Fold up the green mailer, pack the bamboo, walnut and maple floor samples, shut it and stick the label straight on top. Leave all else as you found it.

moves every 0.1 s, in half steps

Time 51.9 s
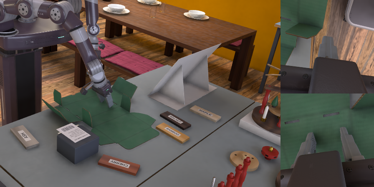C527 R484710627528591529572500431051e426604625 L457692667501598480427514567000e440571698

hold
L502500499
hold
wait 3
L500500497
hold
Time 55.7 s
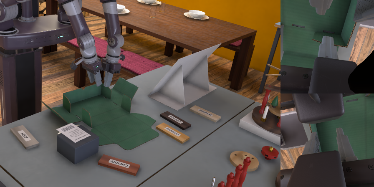C527 R467687634521595521571499430037e416575634 L482695642490599490429500570000e463578674

R453564541
R479588516498500504497
R493588501
R497570500
R497550500
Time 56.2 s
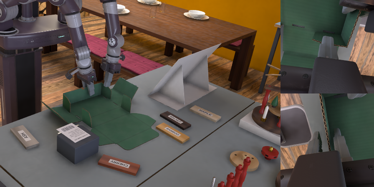C527 R461706640518597518572500430027e422587636 L482695642490599490429500570000e463578674

R496534501500500500485
R497516500
R497506502500500500494
hold
hold
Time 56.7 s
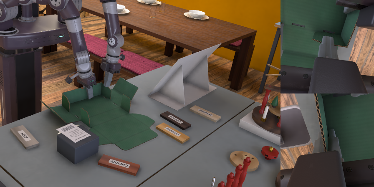C527 R461710639518597518571500430008e423591636 L482695642490599490429500570000e463578674

hold
R497506502500498500497 L498500501
L502488499
L510472490499498498500
L535466463495498494500
L561472438489498489500
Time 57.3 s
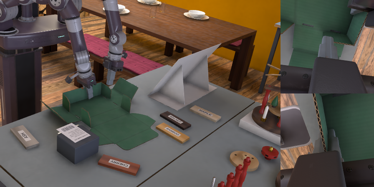C527 R461710639519597518571499429007e422591636 L487690637493599487428504569000e463576675

L576482425487498487500
L581488422486498485500
L581492419485498484500
L581496419485496484500
L580500423486496485500
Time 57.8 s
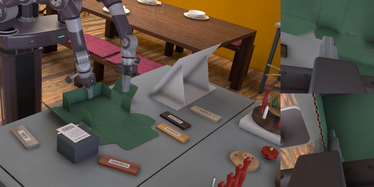C527 R461710639519597518571499430007e422591636 L508688617505597476428520566000e467586670

L575502427487498487500
L555502444489498489500
L534500466
R495506504 L515500483495500496500
L505500494
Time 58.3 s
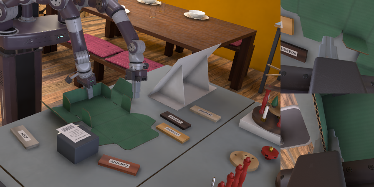C527 R461710639519597517571499430007e422591636 L518688607511595470429528564000e471597667

hold
hold
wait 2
L497498502
hold
hold
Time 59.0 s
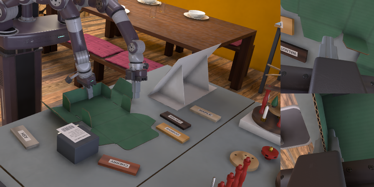C527 R461710639519597517571499430007e422591636 L518688607511595470429529564000e471597667

hold
L498520497500502500500
L498544494
L498564497500502500500
L494566502499502498500
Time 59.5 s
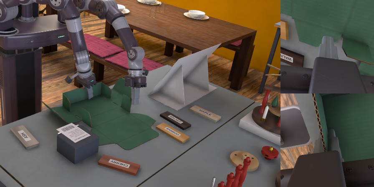C527 R461710639519597517571499430007e422591636 L518698606511595470430529565000e472604666

L484540515500502500500
L474504525501502502500
L471474531505502504500
L467462533508502507500
L461458538509502508500
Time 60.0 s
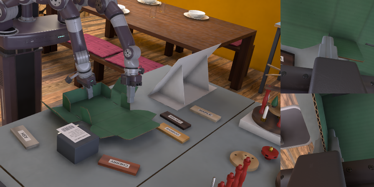C527 R461710639519597518571499430007e422591636 L512696612508596472430525567000e470599667

L454464546510502510500
L445476553514502515500
L445486556515502516500
L446498555513502513500
L451508551510502510500
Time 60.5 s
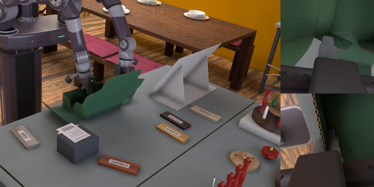C527 R461710640518597518572499430007e422591636 L500692625498598481429512570000e467586671

L458514543509502508500
L466514534512502509530
L469510529519502505500
L471504531527502502540
L474502528521502501524
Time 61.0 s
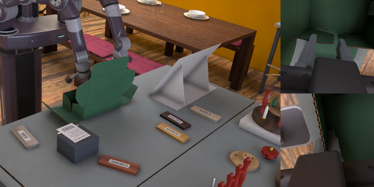C527 R461710640518597518572499430007e423591636 L491694633494600496430499572054e465584670

L477504523510500500520
L484506518500500497500
L489506511498500497500
L492506506496500498500
L497510502
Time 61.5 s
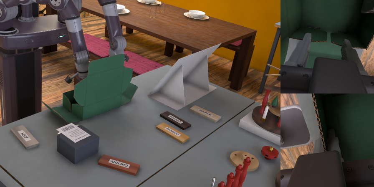C527 R461710640518597518572499430007e422591636 L488695636497600495430501572062e463582671

L498510501
R498506501501500502519 L500512500501500502496
L497512500
R498504501 L498510497
R505488496 L496510498
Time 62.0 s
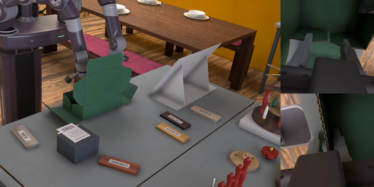C527 R460710640517597518572500430026e423591636 L488695636497600495430501571058e463582670

R504466495
R504428495500500497500
R499398493499502498500
R495382484493514498500
R486386473488530497495
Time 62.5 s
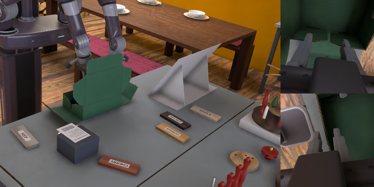C527 R460688637521597514567496426026e416575637 L488695636497600495430501571058e463582670

R465408449486546501500
R445438423488556504496
R434460409491562505500
R434472409491562502496
R445480426489546496500
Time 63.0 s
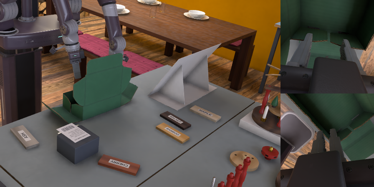C527 R446675617521598494524489403013e404559634 L488695636497600495430501571058e463582670

R462488448485524491500
R473492462486512488500
R477492467486510485500
R476490466486510485500
R469496451488522481496 L497510500
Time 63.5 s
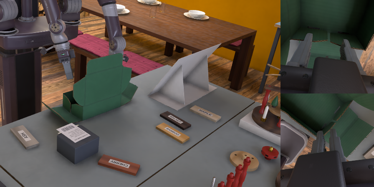C527 R440673607531593479510475404013e392560635 L488695636497600495430501571058e462582670

R461508424499544476500
R464516399509560470500
R469524385516566465500e479538450 Le505508496
R473526387519564462492e488538439
R475524393522562460500e489538430
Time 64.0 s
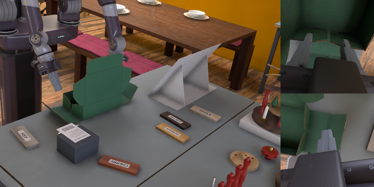C527 R433678580544584469455491411000e382569627 L488695636497600495430501571058e463582670

R478520410527558456500e494528426 Le502508496
R484514437531550455500
R489508466527538464500
R493504488517520479500
hold
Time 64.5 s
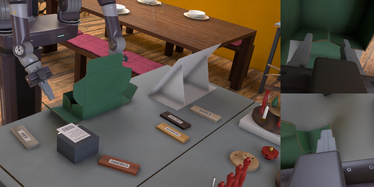C527 R430680568557576470431525432000e380574612 L488695635497600495430501571058e463582670

hold
R501500502
R494526489501500494500
R480578468505500484500
R479604466507500477500
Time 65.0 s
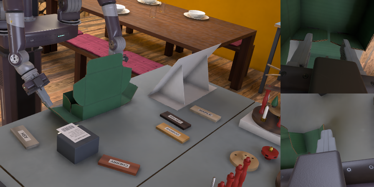C527 R428691564563573472433531432000e379581606 L488695636497600495430501571058e463582670

R499586496511500479500
R521546524511500484500
R530512535508500491500
R527492532505500494500
R525484529
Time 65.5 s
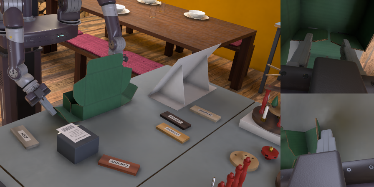C527 R433698569570567477438543435000e381593601 L487695635497600495430501572058e463582670

R521482524503500498500
R522478526506500495500
R525478526508500491520
R529482531510500490500
R530488532510500490528
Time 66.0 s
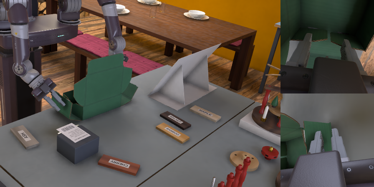C527 R439693576574564481440551438034e384590604 L488695635497600495430501571060e463582670

R530494532510500490500
R531498534508498491517
R533500535506498495500
R531498537
R530496535502500499500
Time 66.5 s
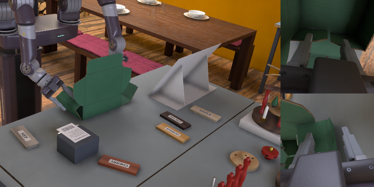C527 R447693584577561484443557441057e389591607 L487695635497600495430501572058e463582670

R529496534
R529496531500498503500
R529496531501496504503
R526498528501496504500
R520504520499496506500
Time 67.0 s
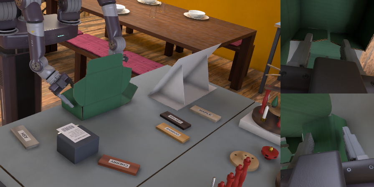C527 R454692592576563486442556441060e395590613 L487695635497600495430501572058e463582670

R513506513495498506500
R506508508487500513496
R502512503476500524500
R501516502471500531494
R501518502469500529500
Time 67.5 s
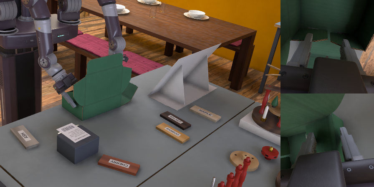C527 R455695593567571477436538433050e399588620 L487695635497600495430501572058e463582670

R498522501474500525494
R497524500480500520500
R496524498484500518496
R495524496484502515500
R495524494481502518494
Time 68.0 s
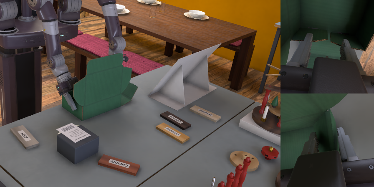C527 R455701593553576462431512428035e403592626 L488695635497600495430501572058e463582670

R493522491477500523500
R489514489479500522490
R486502488487502513500
R485494487492502509490
R485490487492500509490
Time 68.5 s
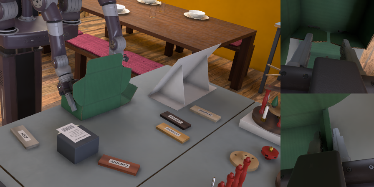C527 R453702591544577453431496428022e407593628 L488695636497600495430501572058e463582670

R487492490492500509490
hold
R495498496495502504500
hold
hold
